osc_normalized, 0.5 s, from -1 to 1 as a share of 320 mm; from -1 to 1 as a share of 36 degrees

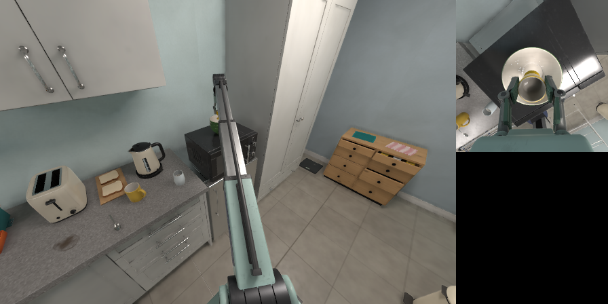R 890 -515 380, 22 -14 -97, -52 -85 0, 47. Base. Head -39 35. Camera 23 114 780, 63 -52 -58, -63 -77 0

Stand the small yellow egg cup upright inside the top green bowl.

[0.004, -0.002, -0.135, 0.000, 0.000, 0.000, 0.22, 0.000, 0.000, 0.000, 0.000, 0.000]
